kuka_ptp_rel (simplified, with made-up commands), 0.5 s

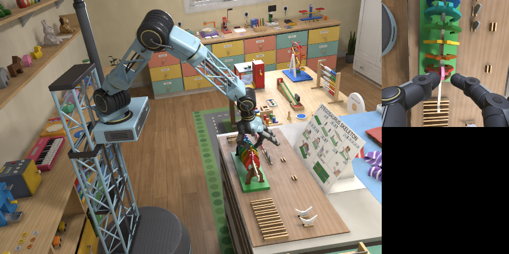R joints 36 44 30 106 -13 34 -12, 714 -95 233, 8 22 -97, 98 14 11, 15, tips 0 -20 175, 30 111 168, 0 18 178, -30 113 166. Torso joints 619. Camera 612 -1371 1071, -12 87 -48, 99 7 -12

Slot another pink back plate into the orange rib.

PTP_REL {A1 -9.48, A2 1.29, A3 -2.05, A4 -1.32, A5 0.29, A6 -2.29, A7 7.03}
GRIP(19.8)
SET_thumb({thumb_x 0.0, thumb_y -1.0, thumb_z -0.2})
SET_index({index_x 0.0, index_y 9.5, index_z -8.3})
SET_ring({ring_x 0.0, ring_y 6.4, ring_z -5.8})
